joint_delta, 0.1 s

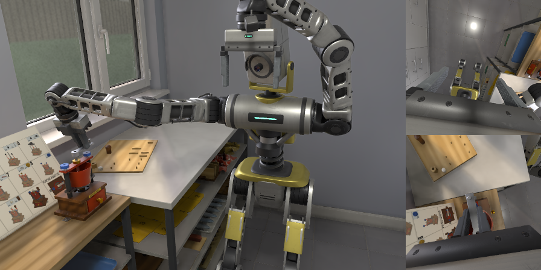R joints 101 17 81 62 63 103 95, 321 -601 225, -35 0 -94, -2 100 1, 17. L joints 147 -3 -116 42 -32 115 -134, 404 13 485, 0 0 -100, 0 -100 0, 110. Torso joints 359. Base. Camera 1157 189 624, -88 -35 -33, -36 93 -3

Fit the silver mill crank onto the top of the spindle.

R499503501498502498501483 B500500500
